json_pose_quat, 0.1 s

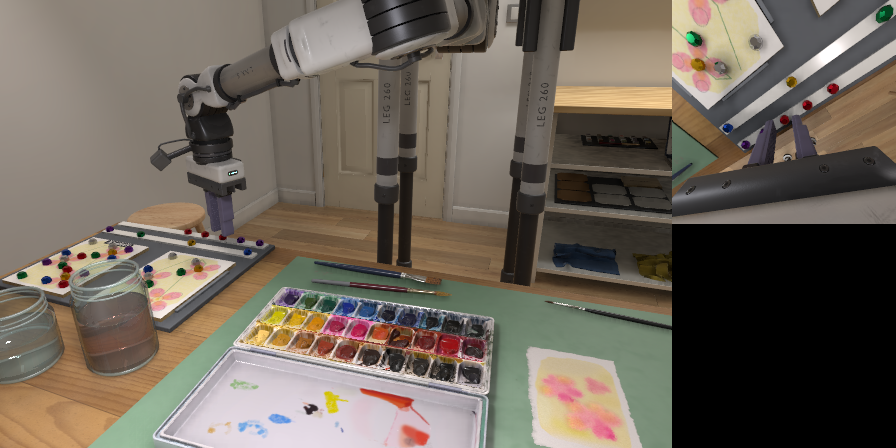R 491 -377 36, 0 0 -100, -49 -87 0, 24. Base. Camera 1180 48 350, -88 -28 -37, -29 96 -3
{"arm": {"position": [0.491, -0.377, 0.036], "rotation": [0.000, 0.968, -0.251, -0.002], "gripper": 0.024}, "base": [0.000, 0.000, 0.000]}

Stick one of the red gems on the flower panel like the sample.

{"arm": {"position": [0.491, -0.378, 0.031], "rotation": [-0.003, 0.968, -0.251, -0.004]}}
